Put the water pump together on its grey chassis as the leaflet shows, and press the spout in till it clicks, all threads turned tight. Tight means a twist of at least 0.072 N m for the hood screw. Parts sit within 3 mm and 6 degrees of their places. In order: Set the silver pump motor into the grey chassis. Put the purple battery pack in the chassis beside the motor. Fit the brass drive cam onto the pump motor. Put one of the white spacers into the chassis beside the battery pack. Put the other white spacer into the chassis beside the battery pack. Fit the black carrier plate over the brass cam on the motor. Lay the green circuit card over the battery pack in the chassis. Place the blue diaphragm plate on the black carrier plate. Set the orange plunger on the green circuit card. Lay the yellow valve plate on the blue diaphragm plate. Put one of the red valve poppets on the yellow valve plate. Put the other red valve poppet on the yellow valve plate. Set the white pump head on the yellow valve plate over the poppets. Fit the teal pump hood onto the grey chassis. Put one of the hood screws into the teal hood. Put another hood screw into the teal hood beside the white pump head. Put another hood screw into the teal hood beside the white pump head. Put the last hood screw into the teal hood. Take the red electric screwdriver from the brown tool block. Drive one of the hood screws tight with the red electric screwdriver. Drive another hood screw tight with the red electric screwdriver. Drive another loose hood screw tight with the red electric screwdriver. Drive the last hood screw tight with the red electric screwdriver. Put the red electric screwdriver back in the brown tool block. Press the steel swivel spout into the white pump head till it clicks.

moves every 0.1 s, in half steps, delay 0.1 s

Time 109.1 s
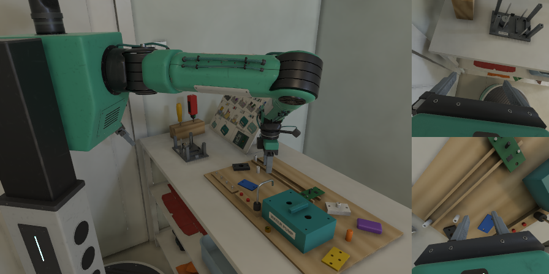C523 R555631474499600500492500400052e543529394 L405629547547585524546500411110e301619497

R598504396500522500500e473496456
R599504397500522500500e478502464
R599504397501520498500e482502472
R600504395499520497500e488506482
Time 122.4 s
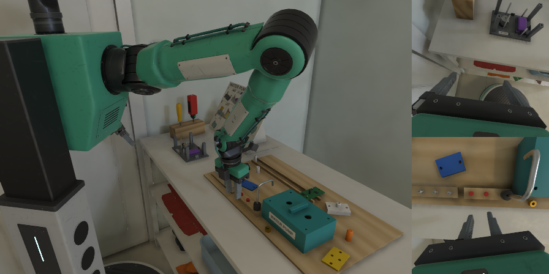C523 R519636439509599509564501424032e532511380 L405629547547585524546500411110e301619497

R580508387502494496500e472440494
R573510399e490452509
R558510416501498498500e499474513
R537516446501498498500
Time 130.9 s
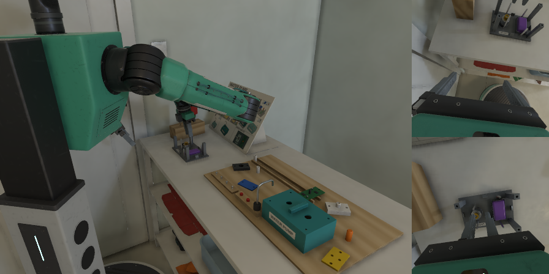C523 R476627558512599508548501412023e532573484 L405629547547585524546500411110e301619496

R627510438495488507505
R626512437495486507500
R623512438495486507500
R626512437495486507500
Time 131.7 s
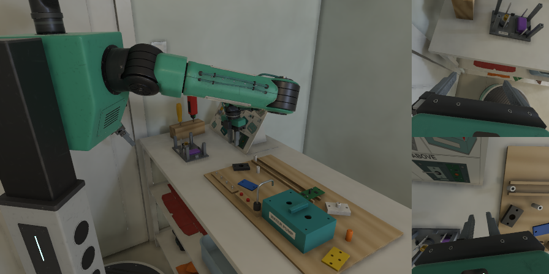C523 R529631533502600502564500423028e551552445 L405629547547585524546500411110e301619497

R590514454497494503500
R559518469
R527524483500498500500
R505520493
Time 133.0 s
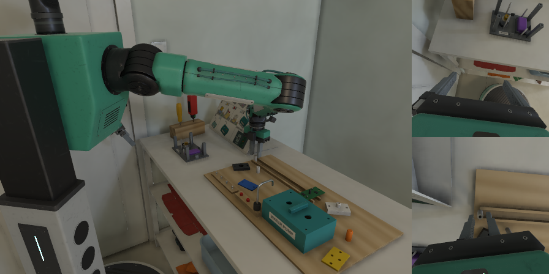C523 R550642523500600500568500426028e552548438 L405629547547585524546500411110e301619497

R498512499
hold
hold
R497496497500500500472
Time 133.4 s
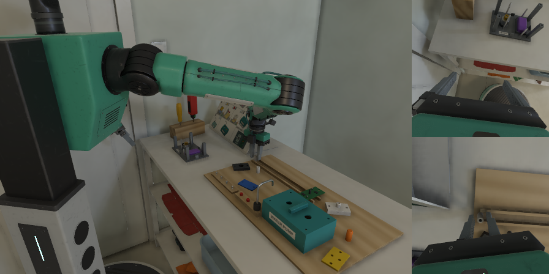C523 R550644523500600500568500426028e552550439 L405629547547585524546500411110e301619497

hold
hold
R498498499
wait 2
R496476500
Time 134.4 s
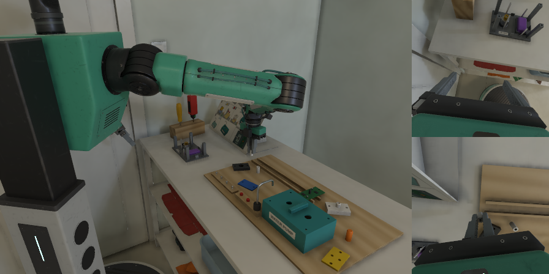C523 R542636526500600500566501425012e552548439 L405629547547585524546500411110e301619497

R368464558500518500500
R367466555500520500500
R367466555500520500500e477542584
R365468555500518500500
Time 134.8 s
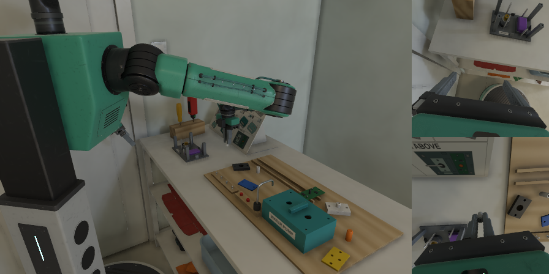C523 R515629538500600500555500417012e549556451 L405629547547585524546500411110e301619497

R372472553500516500500
R392492542502510501500
R420514533502506501500
R456528516
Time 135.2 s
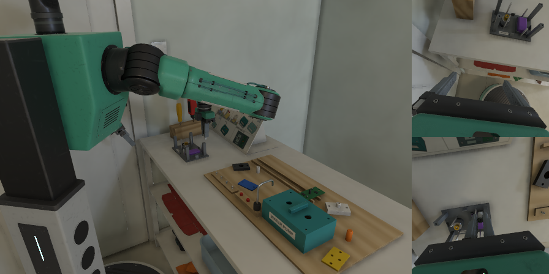C523 R491626548500600501547501412012e543565468 L405629547547585524546500411110e301619497

R483530504
R497518497
R499506497
hold
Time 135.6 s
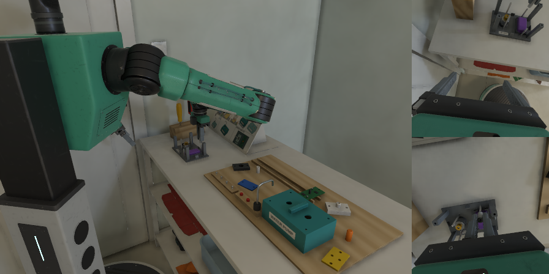C523 R488631550499600501546501411012e539569472 L405629547547585524546500411110e301619496

hold
R500500500
R500504500
R500508500499502497500
R500510500
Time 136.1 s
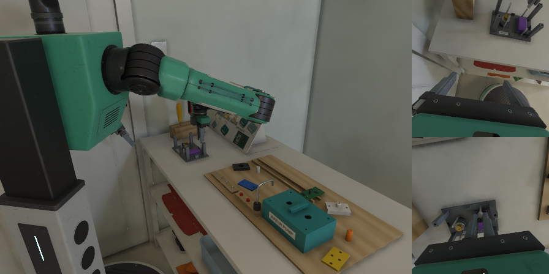C523 R488632550500600501546501411012e539569472 L405629547547585524546500411110e301619496

R498510499500500500500
R499510497
R499508497
R499508497
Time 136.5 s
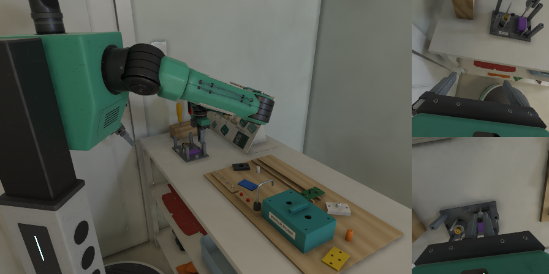C523 R488635550500600501546500411012e539570472 L405629547547585524546500411110e301619496

R496510498
R496510498
R498508499
R498508499
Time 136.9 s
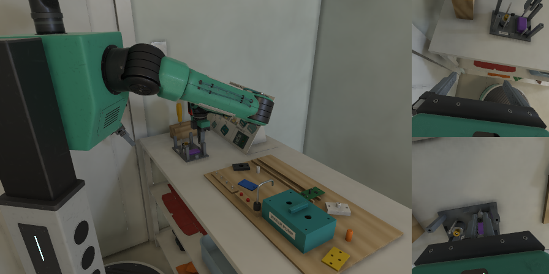C523 R488637550500600501546500411012e538571472 L405629547547585524546500411110e301619496

R498510499
R498510499
R498508499
R498508499
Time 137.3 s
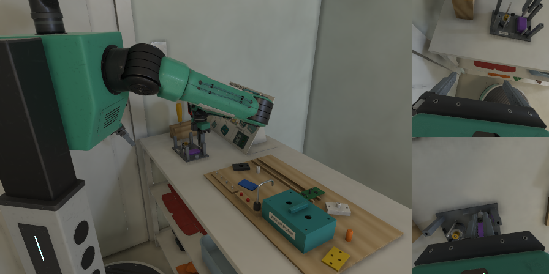C523 R488640550500600501546500411012e538572472 L405629547547585524546500411110e301619496

R499508497
R499510497
R499510497
R498510499
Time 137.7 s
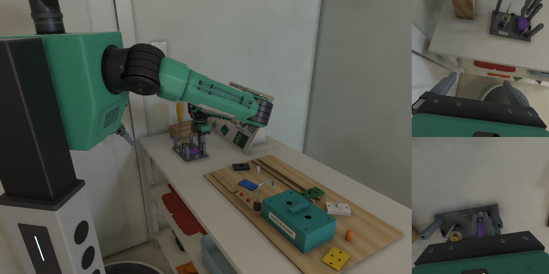C523 R488642550500600501546501411012e538573472 L405629547547585524546500411110e301619496

R498508499
R498508499
R499508497
hold
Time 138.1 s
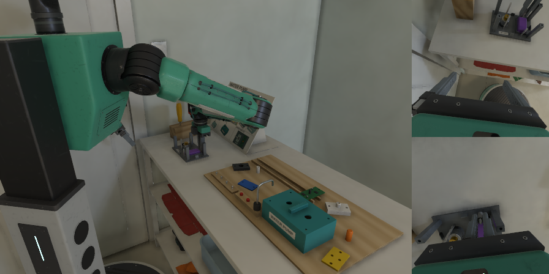C523 R488644550500600501546501411012e537574472 L405629547547585524546500411110e301619496

hold
R498498499
hold
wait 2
R498498499500500500510
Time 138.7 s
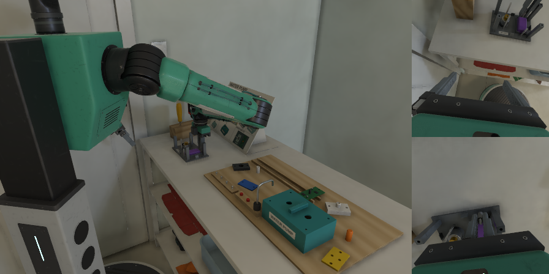C523 R488644550500600500546500411012e537574472 L405629547547585524546500411110e301619496

R498498499500500500507
hold
hold
R499494497
R499478497
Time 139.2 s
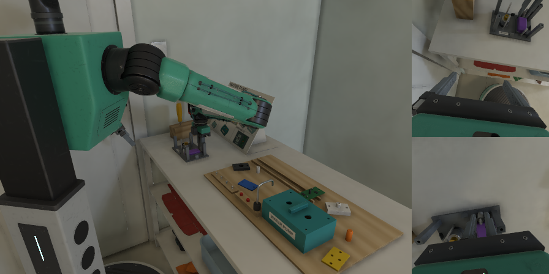C523 R488644550500600500546500411019e537574472 L405629547547585524546500411110e301619496

R499456497
R505422493
R516402483
R550418456
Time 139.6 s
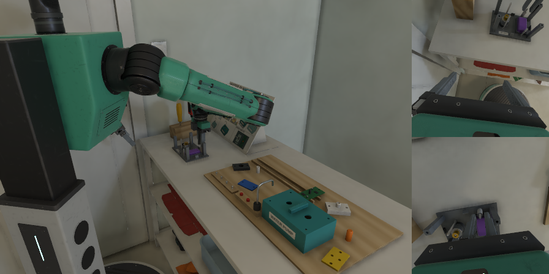C523 R488636550500600501546501411019e539570472 L405629547547585524546500411110e301619496

R580456428
R597490412
R601510409500500500509
R601518409
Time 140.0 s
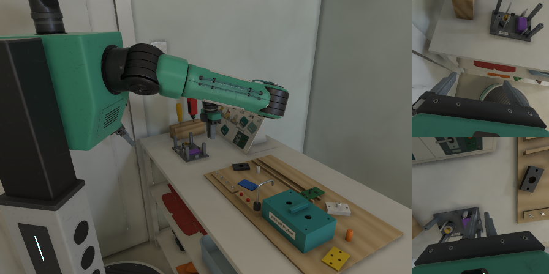C523 R503625537500600501546501411019e548559456 L405629547547585524546500411110e301619496

R598518410
R598518410498500499500
R597518412
R597516413
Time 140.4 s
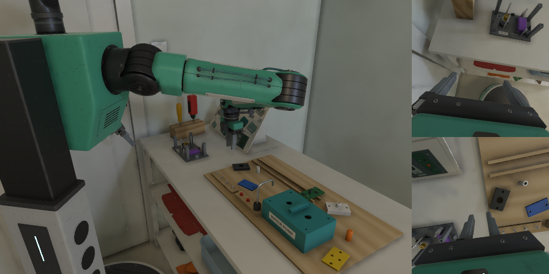C523 R524629519500600501546500411028e553545435 L405629547547585524546500411110e301619496

R591516415
R576516426
R559516445
R533520469
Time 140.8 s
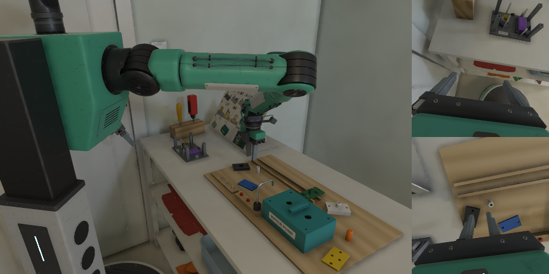C523 R543633502500600500546500411028e552531422 L405629547547585524546500411110e301619497

R513520486
R502512496
hold
hold
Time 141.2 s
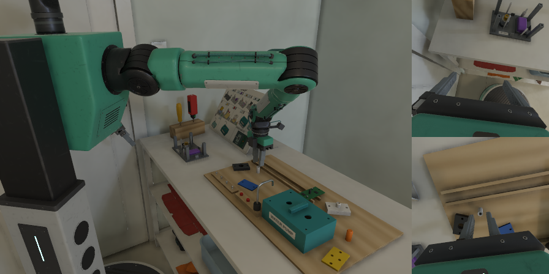C523 R548637498500600500546500411028e552530421 L405629547547585524546500411110e301619497

R496498498
hold
hold
R496498498
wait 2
R498500499
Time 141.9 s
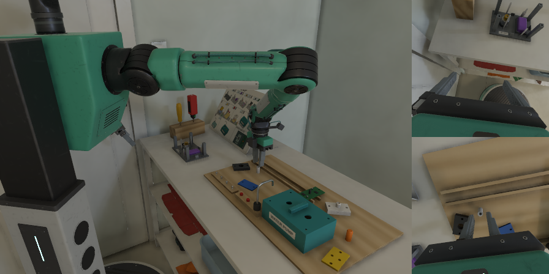C523 R548637498500600500546500411028e552530421 L405629547547585524546500411110e301619497

R498514499
R498528499
R498530499
R498522499
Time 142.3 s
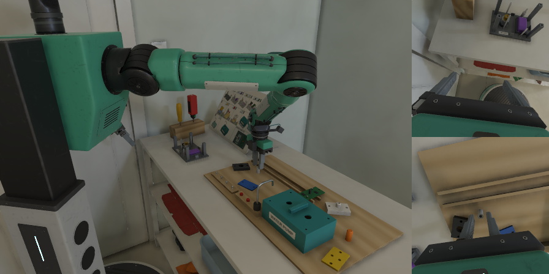C523 R548642498500600500546500411028e552532422 L405629547547585524546500411110e301619497

R498512499
hold
hold
R499496497500500500472
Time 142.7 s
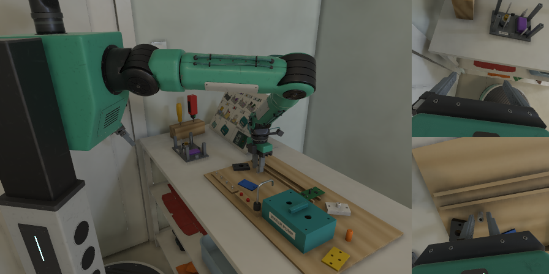C523 R548644498500600500546500411028e553534424 L405629547547585524546500411110e301619497

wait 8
R498496499
hold
hold
hold
R496478500
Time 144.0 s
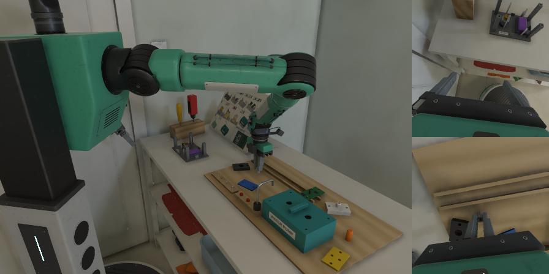C523 R548644498500600500546500411013e553534423 L405629547547585524546500411110e301619497

R488460503
R453454523
R414460543
R385466559
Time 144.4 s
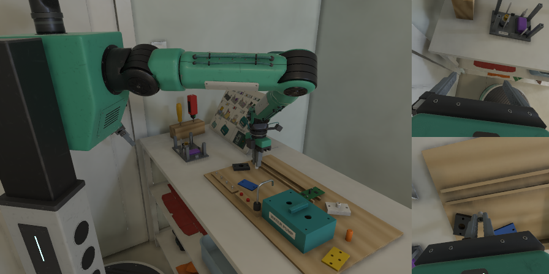C523 R544638500500600500546500411013e552532423 L405629547547585524546500411110e301619497

R377472562
R376474564e499568563
R375476561e493572576
R374474563e488572588
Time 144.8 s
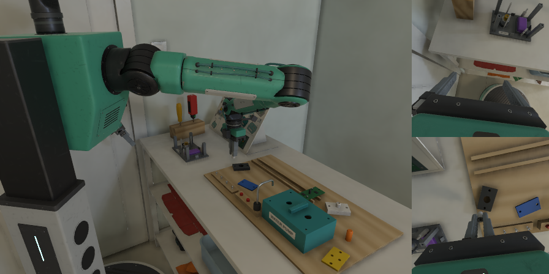C523 R520632512500600500546500411013e553543432 L405629547547585524546500411110e301619497

R374474563
R374474563
R375476561
R378476560
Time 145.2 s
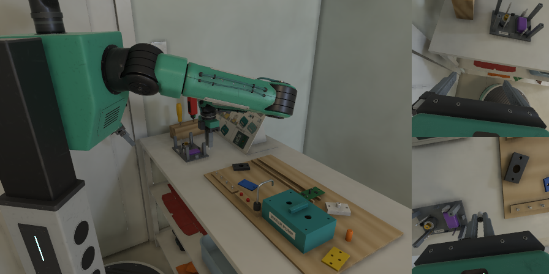C523 R494627526500600500546500411013e549559452 L405629547547585524546500411110e301619496

R384480556
R408504545
R434528530
R468538512
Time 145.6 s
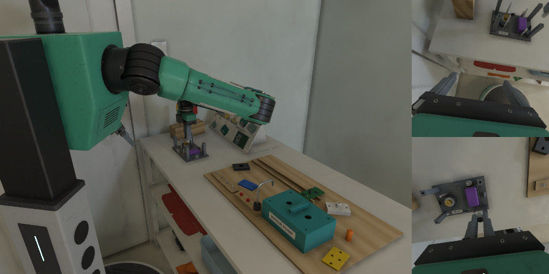C523 R472624537500600500546500411013e538571473 L405629547547585524546500411110e301619496

R488532502
R501516498
hold
R498498499
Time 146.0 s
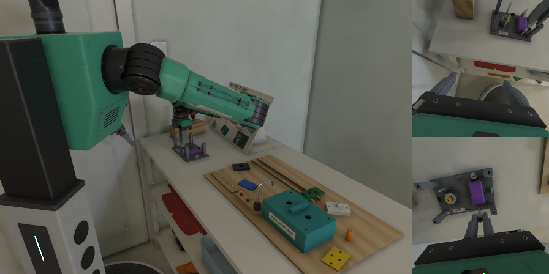C523 R468631539500600500546500411013e535575475 L405629547547585524546500411110e301619496

hold
R498500499
R498504499
R497508497
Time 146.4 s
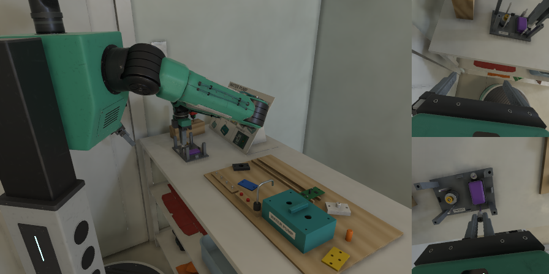C523 R467631539500600500546500411013e535575476 L405629547547585524546500411110e301619496

R497510497
R498510499
R498508499
R499508497
